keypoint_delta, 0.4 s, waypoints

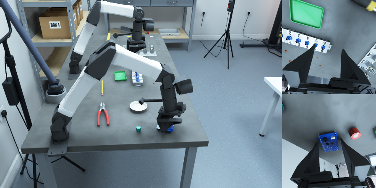R 109 653 793, 22 97 -8, 33 0 94, 63. L -69 555 1367, -7 100 -3, -18 1 98, 75. Camera 667, 1 53 85, 100 -1 0

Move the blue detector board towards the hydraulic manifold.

R501501500507499520493499481
